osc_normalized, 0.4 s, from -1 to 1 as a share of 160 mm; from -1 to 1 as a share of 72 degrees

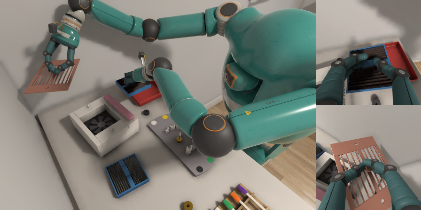R 737 -217 258, 55 45 -70, 78 -58 24, 2, tips 0 -14 145, 12 -5 142, -12 15 146. L 462 -255 134, 26 -74 -63, -97 -17 -20, 18, tips 0 19 145, 12 -10 143, -12 -23 147. Base. Camera 589 418 629, -24 -68 -69, -95 32 2

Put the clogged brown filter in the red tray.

[0.000, 0.000, 0.000, 0.000, 0.000, 0.000, 1.00, 0.000, 0.000, 0.000, 0.000, 0.000, 0.000, 0.000, -0.008, -0.006, -0.324, -0.274, -0.203, 0.000, -0.001, -0.029, 0.94, 0.000, 0.000, 0.000, 0.000, 0.000, 0.000, 0.000, 0.000, 0.000, 0.000, 0.000, 0.000]
